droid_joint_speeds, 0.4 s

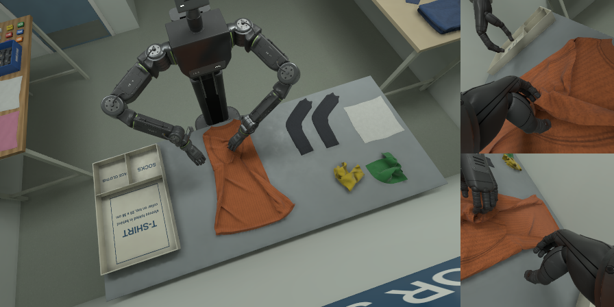R joints 84 59 -111 114 48 -38 46, 493 -186 131, 0 0 -100, 87 50 0, 35, tips 13 15 105, 17 63 105, 3 63 105, -11 63 102, -23 65 91. L joints 84 29 -125 98 76 -17 1, 449 29 50, 0 1 -100, -26 97 1, 45, tips 12 -11 104, 18 -68 105, 3 -68 105, -11 -69 102, -24 -70 92. Torso joints 793. Base. Camera 925 -74 1187, -35 5 -93, 31 95 -7

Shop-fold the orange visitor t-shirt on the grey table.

[0.00, 0.00, 0.00, 0.00, 0.00, 0.00, 0.00, 0.56, 0.000, 0.000, 0.000, 0.000, 0.000, 0.000, 0.000, 0.000, 0.000, 0.000, 0.000, 0.000, 0.000, 0.000, 0.000, -0.02, 0.02, 0.01, 0.01, -0.04, 0.00, 0.01, 0.45, 0.000, 0.000, 0.000, 0.000, 0.000, 0.000, 0.000, 0.000, 0.000, 0.000, 0.000, 0.000, 0.000, 0.000, 0.000, 0.000, 0.000, 0.000, 0.000]
